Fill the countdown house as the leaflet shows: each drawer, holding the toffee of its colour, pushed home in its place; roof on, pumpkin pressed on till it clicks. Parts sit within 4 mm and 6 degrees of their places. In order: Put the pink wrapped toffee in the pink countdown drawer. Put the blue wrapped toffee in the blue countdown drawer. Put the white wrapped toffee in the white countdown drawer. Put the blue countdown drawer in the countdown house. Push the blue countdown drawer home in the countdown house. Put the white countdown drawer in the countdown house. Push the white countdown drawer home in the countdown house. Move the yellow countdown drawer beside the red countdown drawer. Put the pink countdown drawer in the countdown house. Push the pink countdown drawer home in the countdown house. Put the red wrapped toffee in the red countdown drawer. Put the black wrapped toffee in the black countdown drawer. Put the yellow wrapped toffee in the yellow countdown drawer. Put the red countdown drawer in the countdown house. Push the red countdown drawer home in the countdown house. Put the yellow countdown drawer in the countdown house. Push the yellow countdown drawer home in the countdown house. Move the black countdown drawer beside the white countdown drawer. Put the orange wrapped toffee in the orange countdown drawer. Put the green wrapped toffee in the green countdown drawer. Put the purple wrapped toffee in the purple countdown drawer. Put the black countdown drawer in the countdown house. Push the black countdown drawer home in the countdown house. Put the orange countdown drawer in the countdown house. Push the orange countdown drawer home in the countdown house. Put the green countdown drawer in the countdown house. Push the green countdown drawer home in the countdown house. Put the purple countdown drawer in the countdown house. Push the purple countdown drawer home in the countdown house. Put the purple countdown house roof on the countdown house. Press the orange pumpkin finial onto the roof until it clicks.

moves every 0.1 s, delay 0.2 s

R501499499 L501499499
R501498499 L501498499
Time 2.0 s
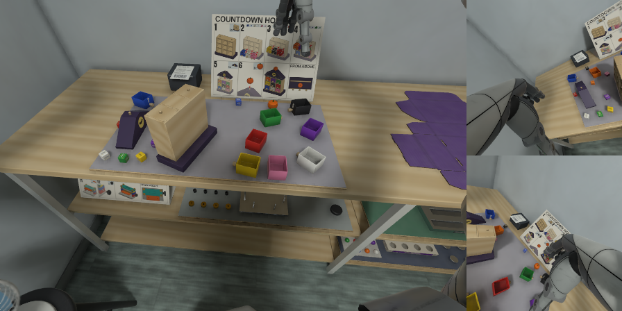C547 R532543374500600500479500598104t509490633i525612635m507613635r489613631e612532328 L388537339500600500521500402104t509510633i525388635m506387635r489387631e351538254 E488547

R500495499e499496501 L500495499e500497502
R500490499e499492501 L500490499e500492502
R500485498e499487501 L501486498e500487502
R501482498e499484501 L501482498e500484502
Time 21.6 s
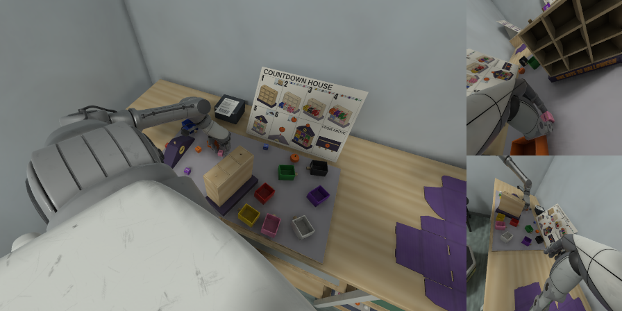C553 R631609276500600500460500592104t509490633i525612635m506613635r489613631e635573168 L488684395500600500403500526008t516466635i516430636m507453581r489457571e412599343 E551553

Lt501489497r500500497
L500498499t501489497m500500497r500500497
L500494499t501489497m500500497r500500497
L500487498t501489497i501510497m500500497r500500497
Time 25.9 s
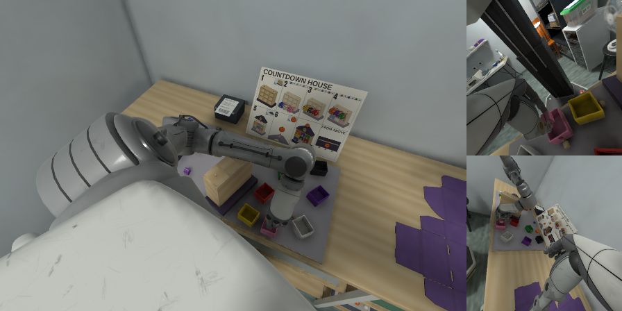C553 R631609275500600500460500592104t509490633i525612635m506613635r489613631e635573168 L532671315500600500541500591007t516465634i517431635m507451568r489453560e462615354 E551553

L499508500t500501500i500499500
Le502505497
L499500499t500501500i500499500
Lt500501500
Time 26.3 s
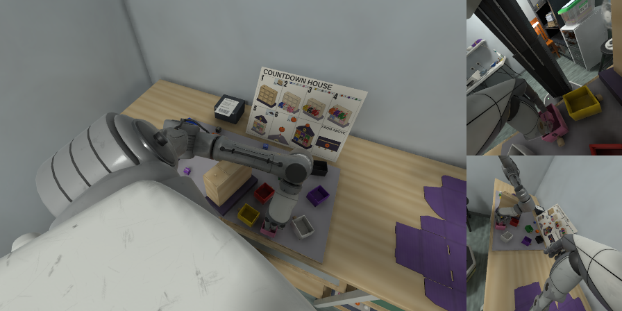C553 R631609275500600500460500592104t509490633i525612635m506613635r489613631e635573168 L532677315500600500542500591009t516466634i517430635m507451568r489453560e462616353 E551553

Lt500502500i500498500
Li500499500
Lt500502500m500501502r500501502
Lt500503500m500501506r500502505
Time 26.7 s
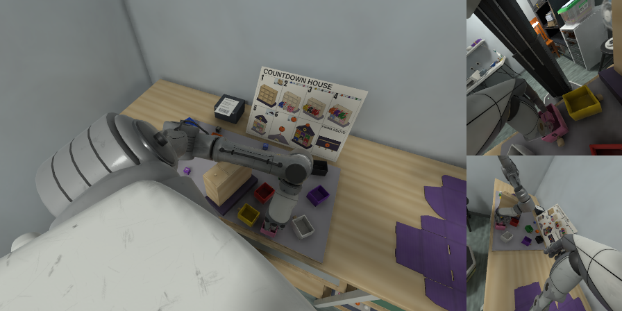C553 R631609275500600500460500592104t509490633i525612635m506613635r489613631e635573168 L532677315500600500543500591011t516467634i517429635m507451568r489453560e462617352 E551553

Lm500502508r500501506
Lm500500503r500501505
Lm500500502r500501503
L500499500t499503500i499498500m500500502
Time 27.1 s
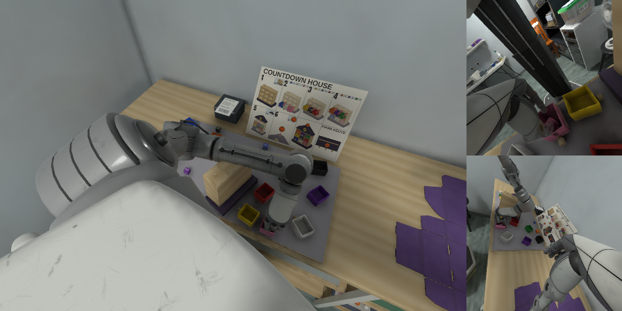C553 R631609275500600500460500592104t509490633i525612635m506613635r489613631e635573168 L532677315500600500543500591013t515469634i517428635m507452572r489455563e462617352 E551553

L499494500t499504500m500500502
L499488502
L500484510500495501500m500500502r500500502
L500483520500488501500t500501500i500499500r500501503
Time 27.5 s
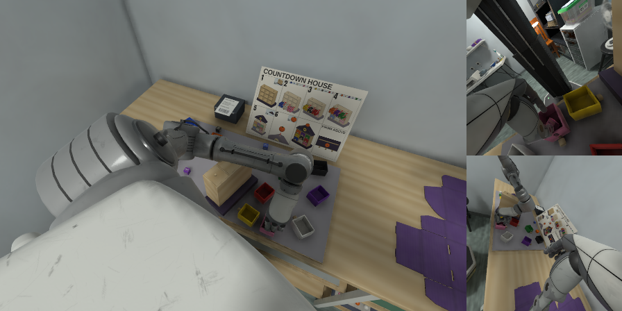C553 R631609275500600500460500592104t509490633i525612635m506613635r489613631e635573168 L532675315500600500543500590016t515472634i516427635m507453576r489456567e462617352 E551553

L501489537500478500500m500500502
L502496550500471500500i500499500m500500502r500500502
L502500558500467500500m499500502r500500501
L501502561500465499500
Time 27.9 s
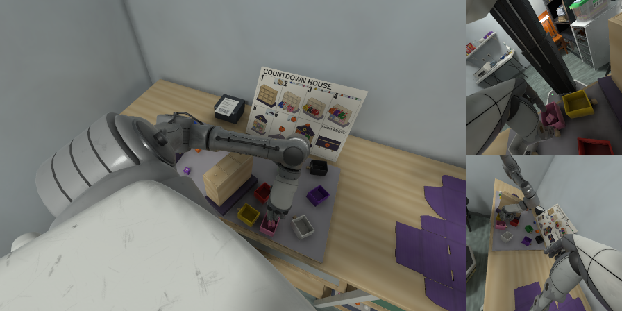C553 R631609276500600500460500592104t509490633i525612635m506613635r489613631e635573168 L533669325500600500525500597019t515474634i516425635m507453578r489457570e457612356 E551553

L501502561501464499500
L502502561501464500500m500500501
L502502561501465500500
L503502561501465499500
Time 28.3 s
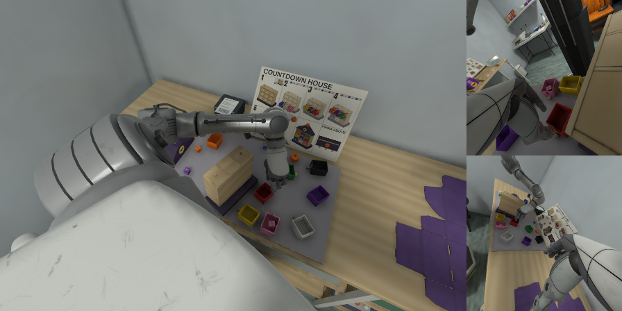C553 R631609275500600500460500592104t509490633i525612635m506613635r489613631e635573167 L535670351499600499473500596019t515474634i516424635m506453579r489457571e448607357 E551553

L502502561502465499500
L502502560502465500500
L502502557501466500500
L502502553501469499500
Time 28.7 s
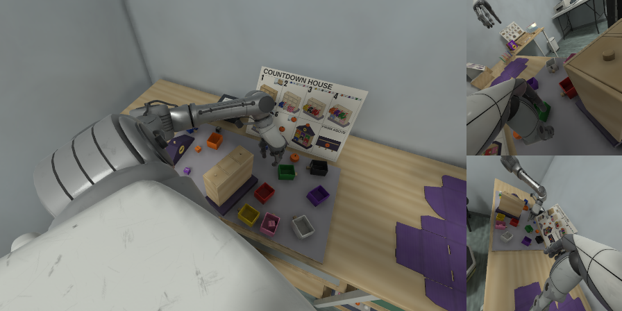C553 R631609275500600500460500592104t509490633i525612635m506613635r489613631e635573167 L536671378500600499428500569019t515474634i516424635m507453580r489457571e445606357 E551553

L501501539502477499500
L501501523502485500500
L500500511502492500500
L500499504
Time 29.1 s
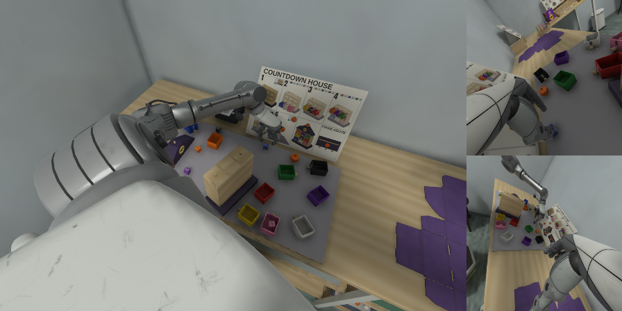C553 R631609275500600500460500592104t509490633i525612635m506613635r489613631e635573167 L537672400500600499405500531019t515474634i516424635m507453580r489457571e447606358 E551553

L500499500501499500500
hold
L499500499
hold
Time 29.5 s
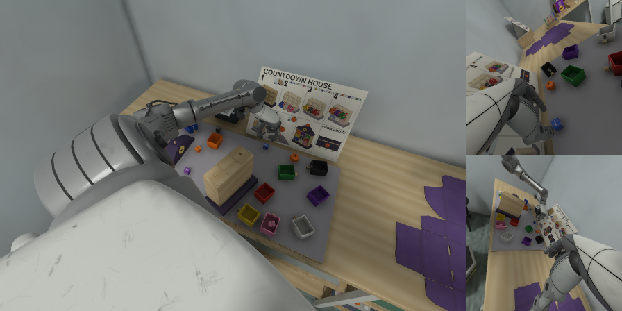C553 R631609275500600500460500592104t509490633i525612635m506613635r489613631e635573167 L538672404500600500403500524019t515474634i516424635m507453580r489457571e448607358 E551553

hold
L500502499500501500500
L500507499500502500500
L499513498500502500500
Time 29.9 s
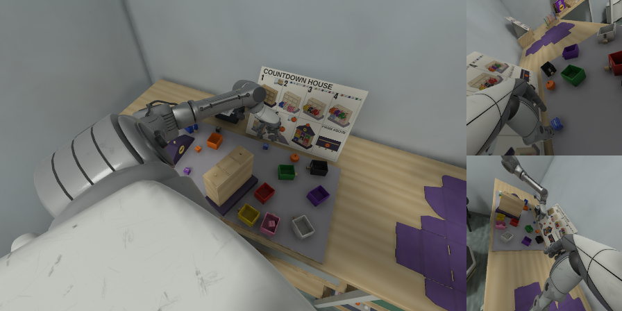C553 R631609275500600500460500592104t509490633i525612635m506613635r489613631e635573167 L537672404500600500403500524019t515474634i516424635m507453580r489457571e448607357 E551553

L499517498500503500500
L499518499
L499515499501501500500t500499500i500501500
L499510499t501496500i500504500
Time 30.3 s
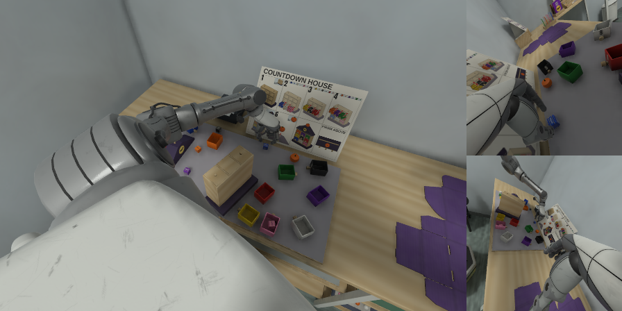C553 R631609275500600500460500592104t509490633i525612635m506613635r489613631e635573167 L537678403500600500404500528019t515474634i516424635m507453580r489457571e450609357 E551553

L500506499
L500502499t501496500i500504500
Lt501497500i500505500
Lt501497500
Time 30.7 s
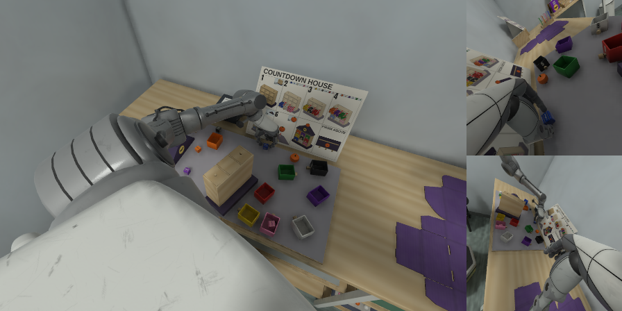C553 R631609275500600500460500592104t509490633i525612635m506613635r489613631e635573167 L537683404500600500404500528015t515471634i517427635m507454580r489457571e453610356 E551553

Lt500497500i500505500
Lt500497500i500505500
Lt500500501i500501500
Lt500497499i500504498
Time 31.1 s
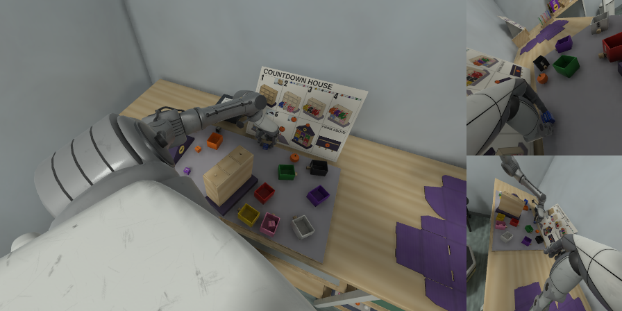C553 R631609275500600500460500592104t509490633i525612635m506613635r489613631e635573167 L537684404500600500404500528010t515468634i517431636m507453580r489457571e453610356 E551553

Lt500492498i501508497m500500497r500499498
Lt501489497i502511497r500500497
Lt501489497m500500496r500500497
Lt501488497m500500497r500500497
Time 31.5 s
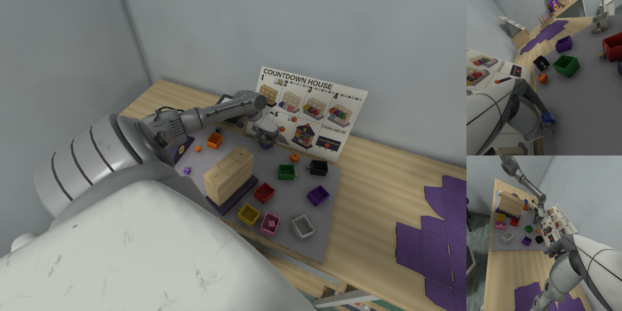C553 R631609275500600500460500592104t509490633i525612635m506613635r489613631e635573167 L537684404500600500404500528008t516468634i517433635m507453580r489456571e453610356 E551553

L500498498t501488497m500500497r500500497
Lt501489497i501510497m500500497r500500497
Lt501489497m500500497r500500497
hold
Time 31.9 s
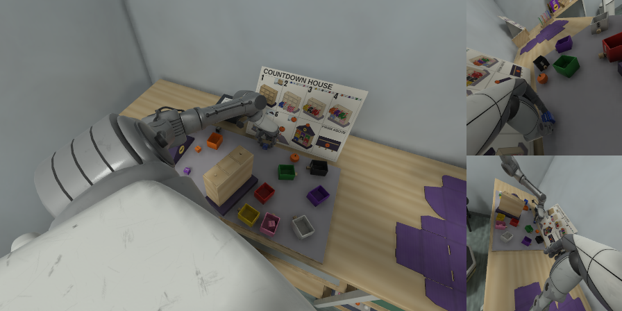C553 R631609275500600500460500592104t509490633i525612635m506613635r489613631e635573167 L537683403500600500404500528007t516467634i517433635m507453575r489456567e453610356 E551553

Lt501489497m500500497r500499497
L500496499
L500491499t501489497m500500497r500499498
L496485500500497500500
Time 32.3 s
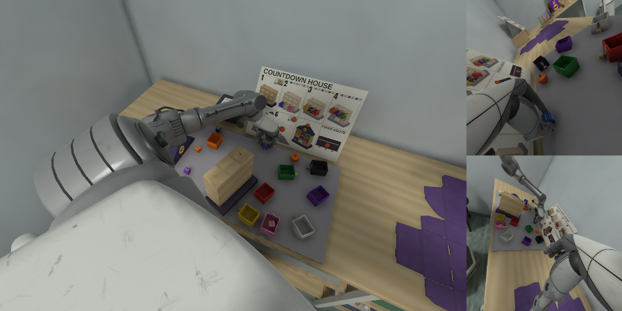C553 R631609275500600500460500592104t509490633i525612635m506613635r489613631e635573167 L537683403500600500404500528007t516467634i517433635m507453572r489456563e453610356 E551553

L490480502500492500500t501489497m500499498r500499499
L479481506500484500500
L469486510500475500500
L462491512500468499500t501489497m500499499r500499499e462504481
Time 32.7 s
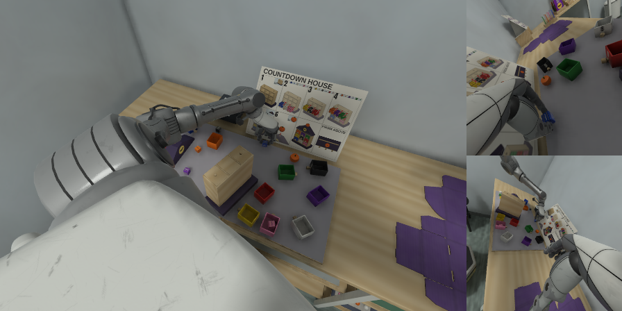C553 R631609275500600500460500592104t509490633i525612635m506613635r489613631e635573167 L536678404500600500403499523008t516467634i517433635m507453569r489455561e448609356 E551553

L459493513500465499500e465508476
L458494514500464500500e470511474
L458495515500464500500e477515473
L458495514501464500500e484518471
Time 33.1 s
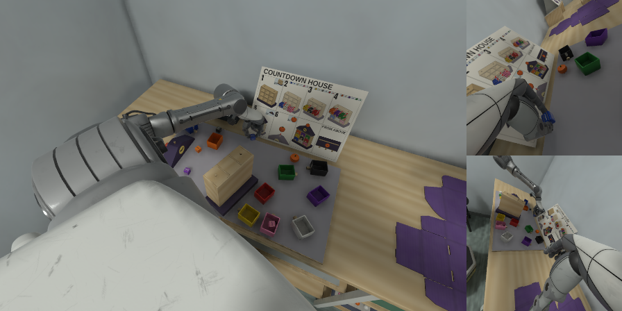C553 R631609275500600500460500592104t509490633i525612635m506613635r489613631e635573167 L523674409500600500401500485008t516467634i517433635m507451568r489454560e431609349 E551553

L457495514501464500500e491520471
L457495514501464501500
L458496514501464501500
L458496514501464501500
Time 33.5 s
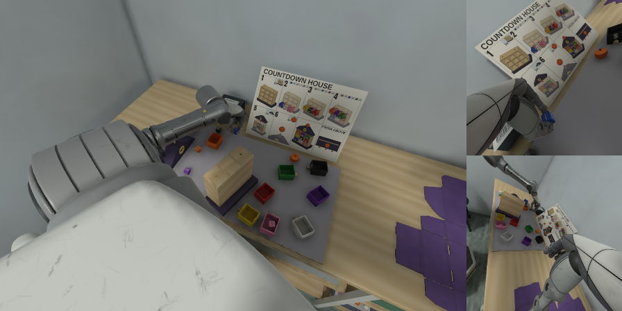C553 R631609276500600500460500592104t509490633i525612635m506613635r489613631e635573168 L502671417501600499428500431008t516467634i517433635m507451568r489453560e423616336 E551553

L457497514500463501500
L457498514500463501500
L458498514500464502500
L458498514500464502500
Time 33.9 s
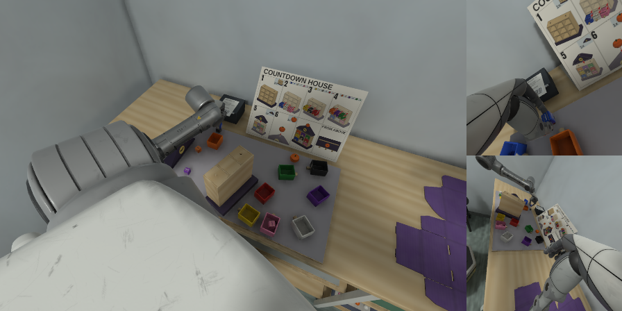C553 R631609276500600500460500592104t509490633i525612635m506613635r489613631e635573168 L484669424501600499475500403008t516467634i517433635m507451568r489453560e425624328 E551553

L458498514500464501500
L459499513500464501500
L461500513500466502500
L468500510500472502500
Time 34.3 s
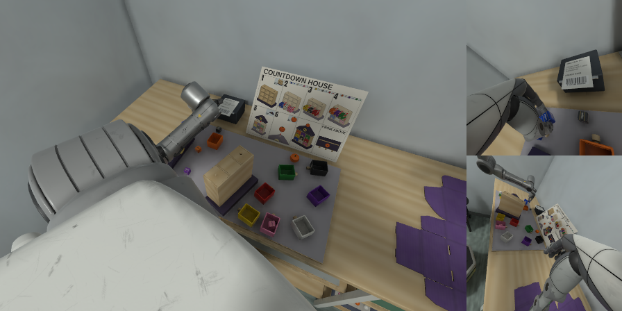C553 R631609276500600500460500592104t509490633i525612635m506613635r489613631e635573168 L465668430502600500529499404008t516467634i517433635m507451568r489453560e433629327 E551553

L479500506500481502500
L488500503500489501500e506497509
L494499500500495501500
L497499499500498501500
